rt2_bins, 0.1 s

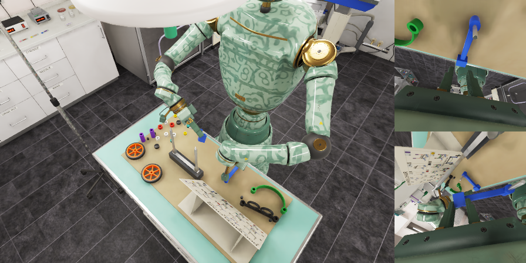R 472 30 234, -9 71 -70, -50 -64 -59, 26. L 389 182 89, -49 -3 -87, 6 -100 0, 30. Base. Camera 878 423 958, -44 -44 -78, -69 73 -2

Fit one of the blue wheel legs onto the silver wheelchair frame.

0 132 121 131 130 138 117 255 128 127 128 127 130 127 186 128 128 128
